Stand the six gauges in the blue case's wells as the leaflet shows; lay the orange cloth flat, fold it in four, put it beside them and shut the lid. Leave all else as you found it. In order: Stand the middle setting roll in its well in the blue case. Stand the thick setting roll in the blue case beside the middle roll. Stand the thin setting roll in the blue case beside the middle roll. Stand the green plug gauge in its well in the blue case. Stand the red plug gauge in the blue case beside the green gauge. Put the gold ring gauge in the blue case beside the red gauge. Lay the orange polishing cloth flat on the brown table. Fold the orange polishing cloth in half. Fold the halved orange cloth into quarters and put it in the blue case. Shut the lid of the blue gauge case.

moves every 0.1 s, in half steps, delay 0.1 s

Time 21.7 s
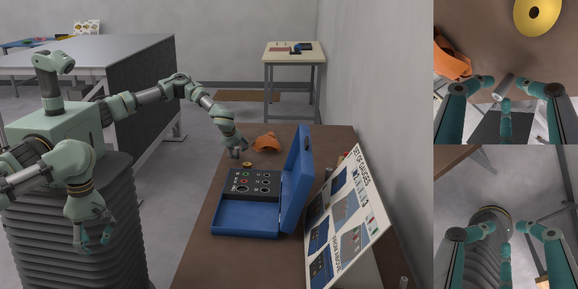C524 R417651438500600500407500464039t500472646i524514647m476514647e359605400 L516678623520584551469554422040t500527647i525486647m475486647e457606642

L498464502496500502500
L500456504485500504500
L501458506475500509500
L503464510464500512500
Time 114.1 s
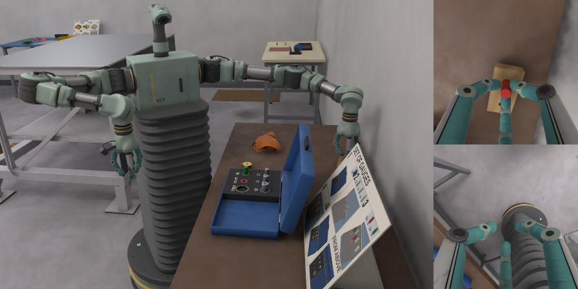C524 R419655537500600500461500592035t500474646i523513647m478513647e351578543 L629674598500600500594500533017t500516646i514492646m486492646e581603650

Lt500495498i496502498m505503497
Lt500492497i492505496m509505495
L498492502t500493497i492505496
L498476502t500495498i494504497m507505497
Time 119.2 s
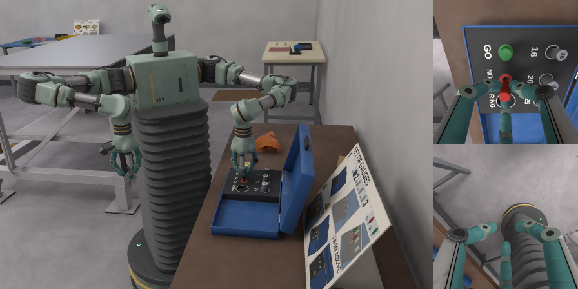C524 R418655537500600500461500592035t500474646i523513647m478513647e351577543 L520671559500600500594500533014t500514646i513492646m488492646e566607613

Lt500493497i491506495m508506496
hold
Lm509505496
hold
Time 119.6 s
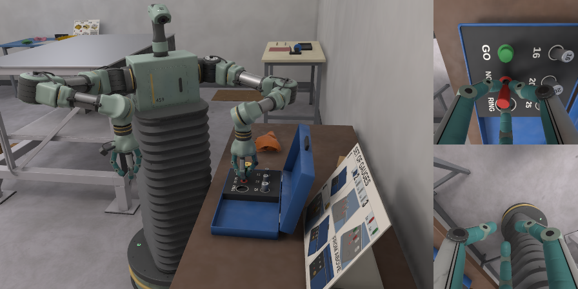C524 R419655537500600500461500592035t500474646i523513647m478513647e351577542 L520673559500600500594500533013t500514646i513492645m487493646e565608613

Lt500495498i495504497m506503497
hold
Lt500498499i497502499m503502499
Lt500499500i499500500m500501500
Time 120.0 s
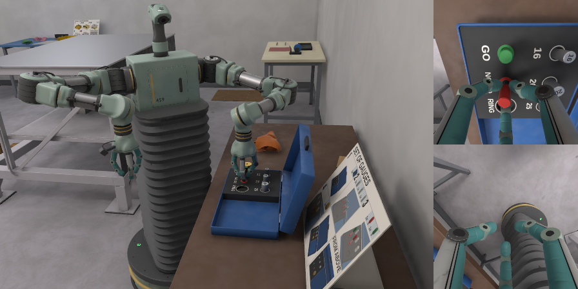C524 R419655537500600500461500592035t500474646i523513647m478513647e351577543 L520674559500600500594500533014t500515646i514493646m487493646e565609613

Lt500501500i501499500m499499500
Lt500502500i502499500m498499500
hold
hold
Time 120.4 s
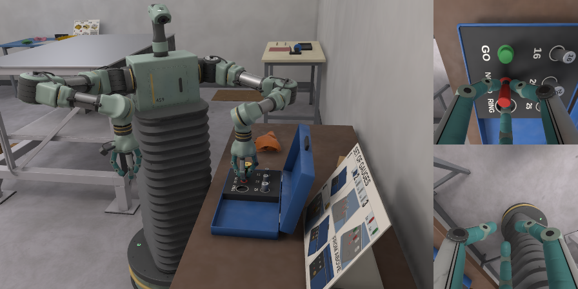C524 R419655537500600500461500592035t500474646i523513647m478513647e351577543 L520674559500600500594500533018t500516646i515491646m485492646e565609613

Lt500502500
Lm499499500
Lt500502500i501499500
Lm499499500
hold
Lm499499500
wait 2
L500478504t500509500i508495500m492495500
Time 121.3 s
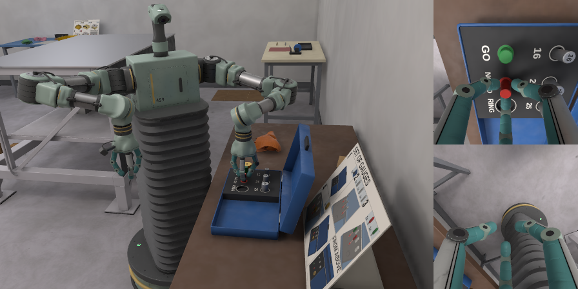C524 R419655537500600500461500592035t500474646i523513647m478513647e351577543 L520674559500600500594500533023t500519646i517490646m483490646e565609613

L501456508500502500500t500517500i515492500m486492500
L505428527500512500500
L509418551500522500500
L512434580500532500500
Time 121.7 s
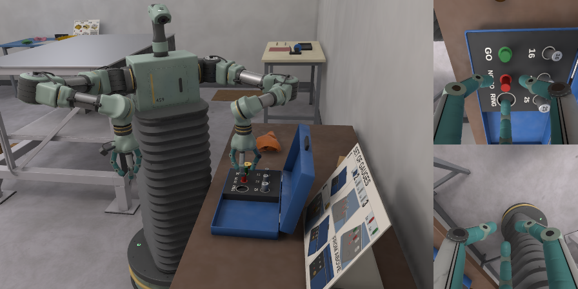C524 R419655537500600500461500592035t500474646i523513647m478513647e351577543 L521666562500600500595500530051t500535646i529484646m471483646e566605614

L514460598500540500500
L515484608502546500500
L516494610502546500500
L516502610502546500500
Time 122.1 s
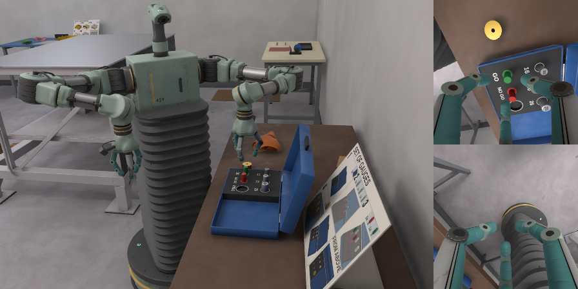C524 R419655537500600500461500592035t500474646i523513647m478513647e351577543 L523659580500600500600500502056t500536646i531482646m469482646e575598628

L515512608500546500500
L512538596500540500500
L510564577500532500500e516526560
L507572551502520500500e506532535
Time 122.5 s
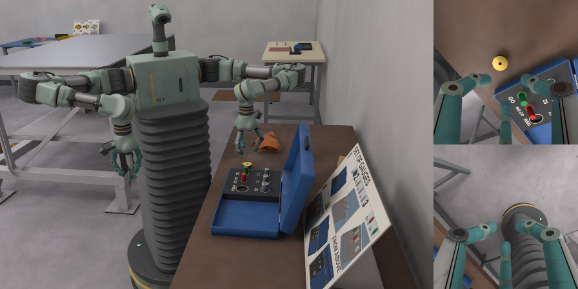C524 R419655537500600500461500592035t500474646i523513647m478513647e351577543 L525663596500600500598500480056t500536646i531482646m469482646e579599639

L503562524e502526514
L499538508500504500500
hold
hold
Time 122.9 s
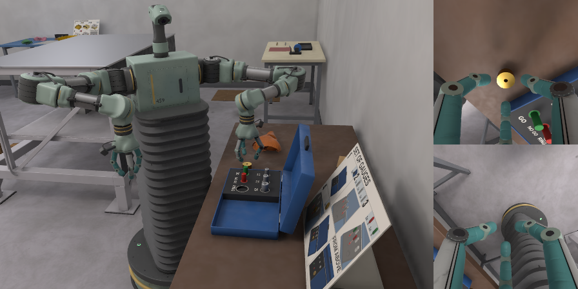C524 R419655537500600500461500592035t500474646i523513647m478513647e351578543 L526673600500600500596500473056t500536646i531482646m469482646e580603644

hold
hold
L498514502
L498532502
L498544502
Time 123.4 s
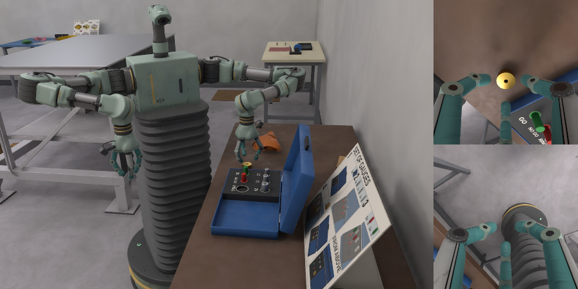C524 R419655537500600500461500592035t500474646i523513647m478513647e351578543 L526676600500600500596500473056t500536646i531482646m469482646e580605644

L498542502
L498528502
hold
hold
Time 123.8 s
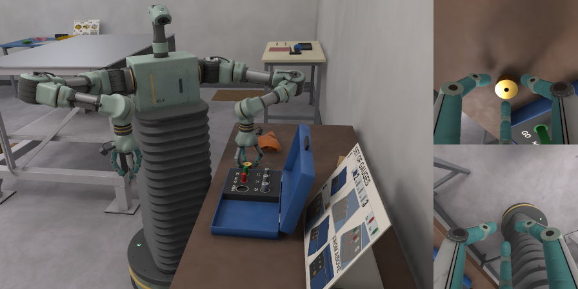C524 R419655537500600500461500592035t500474646i523513647m478513647e351578543 L526682600500600500596500473056t500536646i531482646m469482646e579608644

hold
L500498502t500496500i497501500m503502500
Li496502500m504502500
Lt500495500m504502500
Lt500496500i497502500m504502500
Lt500496500i497502500m504502500
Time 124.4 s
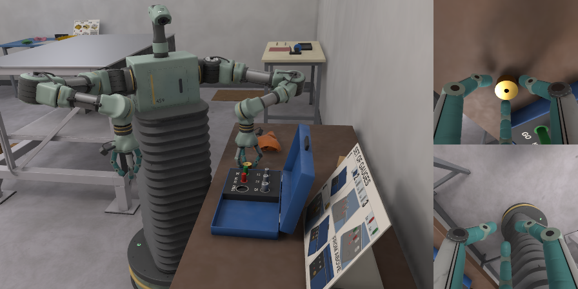C524 R419655537500600500461500592035t500474646i523513647m478513647e351578543 L526682600500600500596500473049t500532646i528484646m472484646e579609644

Lt500496500i497502500m504502500
Lt500496500i497502500m504502500
Lt500496500i497502500m504502500
Lt500496500i497502500m504502500
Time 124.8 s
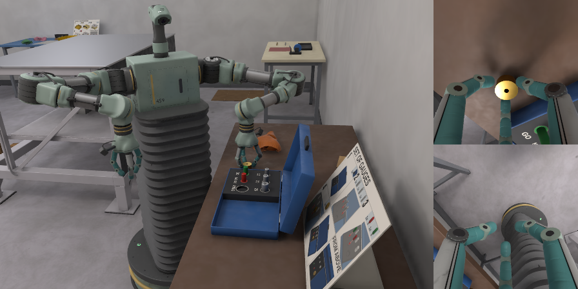C524 R419655537500600500461500592035t500474646i523513647m478513647e351578543 L526682600500600500596500473040t500527646i525486646m477486646e579609644

Lt500501500i497501500m504503500
Lt500501500i497501501m499500500
Li497501501
Li496502500
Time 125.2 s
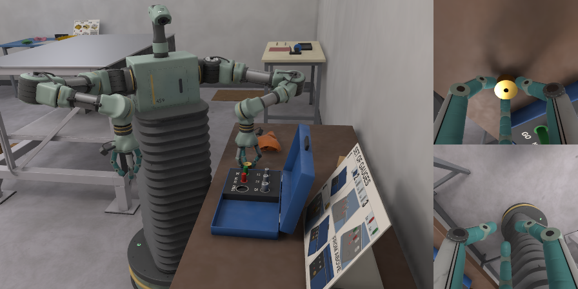C524 R419655537500600500461500592035t500474646i523513647m478513647e351578543 L526682600500600500596500473035t500527647i522487646m479487647e579609644

Lt500499499i498501499m502501499
Lt500492497i491505496m510506496
Lt500489496i488507494m514508494
L498494502t500487496i486509493m516509493
L498476502t500486495i484510492m517510492
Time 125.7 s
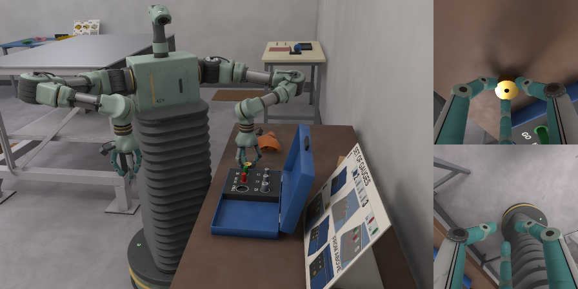C524 R419655537500600500461500592035t500474646i523513647m478513647e351578543 L526682600500600500596500473032t500525646i520489646m480488646e579609644

L498450500t500485494i482511490m518511490
L500416498i481511490
L497392488500496500500t500485493m519512490
L493396457500486500500t500482492i479512488m521513488
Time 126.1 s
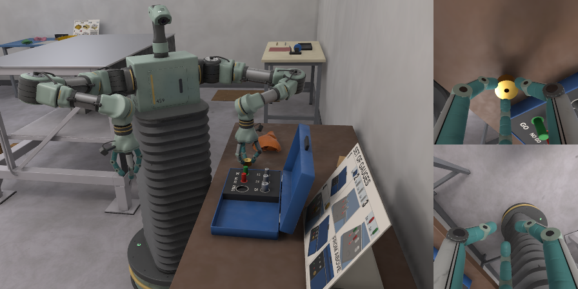C524 R419655537500600500461500592035t500474646i523513647m478513647e351578543 L526675600500600500596500473031t500525646i520489646m480488646e579605644

L486418420500476500500t500480491i476513486m523515486
L480452387500466500500i475514484m525515485
L478478371500462500500e457492391
L476492365500458500500t500480490i476514485e451496390
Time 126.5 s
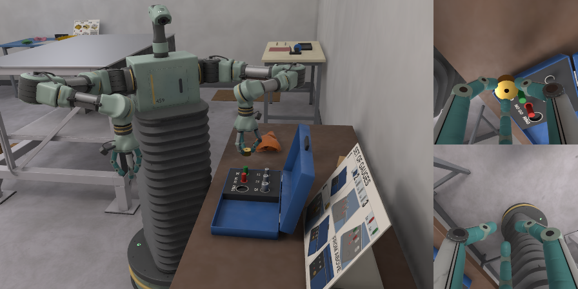C524 R419655538500600500461500592035t500474646i523513647m478513647e351578543 L524661589500600500599500485031t500525646i519489646m480488646e577598634

L478496365500458500500e445502396
L478498365498458500500e440506399
L480498369498460500500
L482520383498464500500
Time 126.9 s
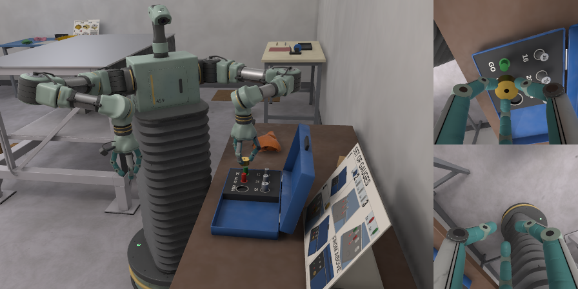C524 R419654537500600500461500592035t500474646i523513647m478513647e351577543 L520660565500600501599500510030t500524646i519489646m480488646e568598616

L484538404498470500500
L490552439498482500500
L495552471498490500500
L501536494
